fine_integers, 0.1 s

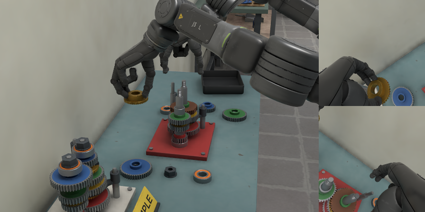R 528 -11 1031, 0 0 -100, 100 0 0, 84, tips 15 -3 125, 24 96 126, 6 96 125, -10 40 66, -22 39 60. L 603 210 1046, 0 -1 -100, -100 0 0, 30, tips 14 -24 124, 24 -69 126, 5 -68 125, -10 -43 56, -22 -42 51. Base. Camera 326 1105 1435, 22 -88 -42, -97 -23 -2
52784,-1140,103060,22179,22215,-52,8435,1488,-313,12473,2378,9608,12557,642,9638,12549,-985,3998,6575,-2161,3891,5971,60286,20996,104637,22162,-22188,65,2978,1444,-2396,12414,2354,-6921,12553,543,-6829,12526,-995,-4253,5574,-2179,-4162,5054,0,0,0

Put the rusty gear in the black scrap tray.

52190,630,99846,22186,22238,-35,8398,1494,-302,12476,2375,9627,12554,637,9592,12546,-986,4004,6573,-2143,3891,5975,60304,20925,104773,22196,-22216,49,1481,1610,-4676,11727,2198,-5673,12151,538,-5793,12173,-1008,-4278,5565,-2139,-4163,5043,-10,10,0
